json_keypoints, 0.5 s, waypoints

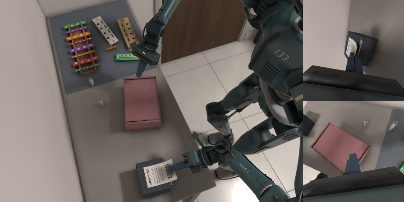R 571 -119 134, 39 41 -82, 71 -70 -1, 0. L 481 297 93, 89 13 -44, -43 -6 -90, 0. Base. Camera 550 532 1023, -2 -50 -87, -100 9 -3
{"right": {"points": [523.4, -168.4, 232.5, 563.6, -112.5, 133.7, 577.8, -126.5, 133.6]}, "left": {"points": [374.1, 281.2, 144.8, 476.7, 296.0, 83.6, 485.4, 297.3, 101.6]}, "base": [0.0, 0.0, 0.000]}

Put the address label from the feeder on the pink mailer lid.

{"right": {"points": [523.3, -168.5, 232.5, 563.0, -112.1, 133.7, 578.2, -127.0, 133.6]}, "left": {"points": [377.2, 259.7, 218.9, 475.2, 272.6, 150.1, 485.1, 274.1, 167.4]}, "base": [-0.1, 0.0, 0.000]}
